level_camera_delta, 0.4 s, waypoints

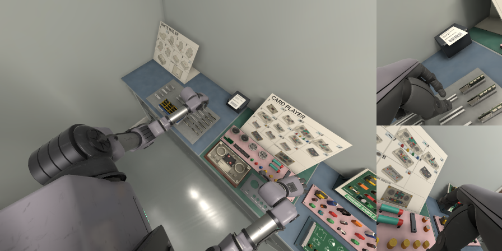R 488 731 31, 39 92 3, 89 -39 26, 96, tips 15 -12 123, 26 105 124, 5 106 125, -16 106 122, -40 102 103. L 99 778 503, 6 100 -6, -73 0 -68, 0, tips 23 -35 125, 22 -60 125, 5 -36 73, -11 -33 67, -26 -32 63. Base. Camera 869, 0 90 43, 100 0 0

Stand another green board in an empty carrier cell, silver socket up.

R500499500 L542534494475497477500t500500500i500500500m500501500r500500500l500500499 B500500500
